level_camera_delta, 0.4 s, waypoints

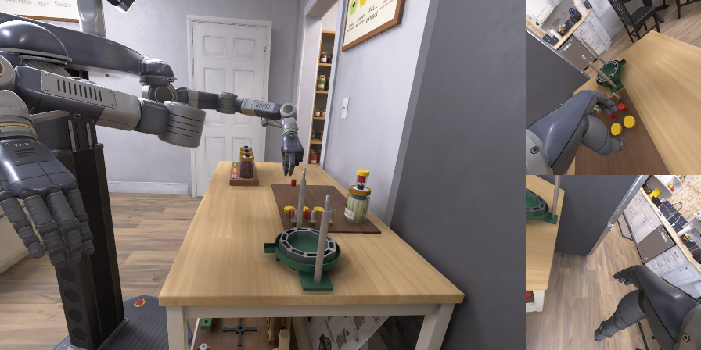R -279 197 314, 0 100 0, 87 0 -49, 96, tips 15 -12 123, 21 106 124, 4 106 125, -13 107 122, -28 104 102. L 104 245 923, -1 100 0, -11 0 99, 50, tips 15 -15 124, 23 -79 125, 6 -80 125, -10 -40 66, -21 -39 60. Base. Camera 406, 1 28 96, 100 -5 0

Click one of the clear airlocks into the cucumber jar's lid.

R500500500t500500500 L570532373500459499501t500500500i500500500m500501500r500501500l500500500 B500500500
